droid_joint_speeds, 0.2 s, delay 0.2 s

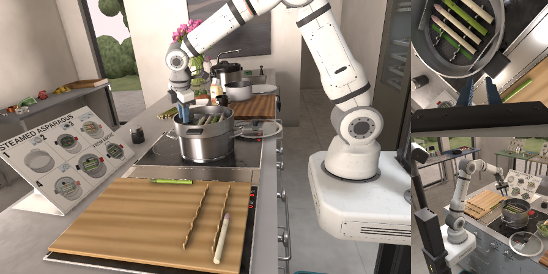R joints -1 19 100 -19 55 -32, 601 -52 1129, 14 -26 -95, -66 69 -29, 23. Torso joints 549. Base. Camera 286 784 1419, 26 -88 -39, -97 -23 -11

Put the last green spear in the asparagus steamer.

[-0.19, 0.16, 0.09, 0.36, -0.34, 0.96, 0.79, 0.000, 0.000, 0.000, 0.00]
